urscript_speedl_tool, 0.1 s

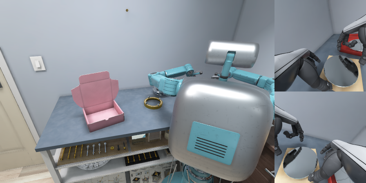R 626 582 1153, -35 93 8, 18 -2 98, 51, tips 15 1 125, 15 92 125, 7 43 74. L 511 580 1181, 35 93 -9, -30 2 -95, 51, tips 15 -1 124, 15 -92 125, 7 -43 75. Base. Camera 644, 0 48 88, 100 1 0

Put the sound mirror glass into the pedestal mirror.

speedl(in_tool([0.000, 0.000, 0.000, 0.00, 0.00, 0.00]), a=5) # right
rq_move(119) # right
set_thumb([0.000, 0.000, 0.000]) # right
set_index([0.000, 0.000, 0.000]) # right
set_middle([0.000, 0.000, 0.000]) # right
speedl(in_tool([-0.008, -0.001, 0.007, 0.00, 0.00, 0.00]), a=5) # left
rq_move(120) # left
set_thumb([0.000, 0.000, 0.000]) # left
set_index([0.000, 0.000, 0.000]) # left
set_middle([0.000, 0.000, 0.000]) # left
set_base([0.000, 0.000, 0.00])
